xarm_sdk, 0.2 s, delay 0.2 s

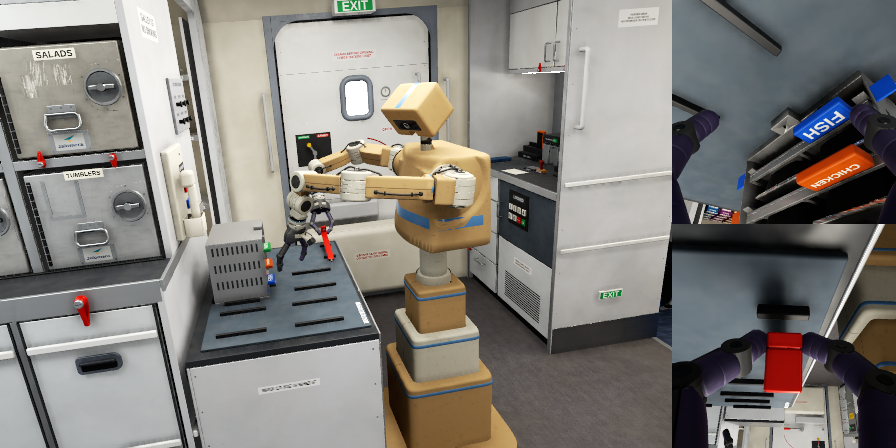R 350 -442 68, 1 57 -82, -100 1 0, 20, tips 0 -18 146, 0 18 146. L 520 8 120, 21 -23 -95, 74 67 0, 91, tips 0 54 146, 0 -54 147. Base. Camera 560 1518 713, -13 -95 -30, -98 16 -8
right.set_servo_cartesian([349.8, -442.1, 68.1, -179.8, 34.9, -90.5])
right.set_gripper_position(132)
right.move_thumb(0.0, -18.2, 145.7)
right.move_index(0.0, 18.0, 146.1)
left.set_servo_cartesian([519.6, 7.7, 120.2, 179.8, 17.8, 131.8])
left.set_gripper_position(611)
left.move_thumb(0.0, 53.8, 146.1)
left.move_index(0.0, -53.5, 146.9)
base.move(0.0, 0.0, 0.0)

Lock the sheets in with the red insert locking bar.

right.set_servo_cartesian([349.7, -406.5, 146.8, -180.2, 43.7, -90.8])
right.set_gripper_position(31)
right.move_thumb(0.0, -11.9, 143.7)
right.move_index(0.0, 9.4, 143.1)
left.set_gripper_position(609)
left.move_index(0.0, -53.5, 146.8)
base.move(0.0, -0.2, 0.0)
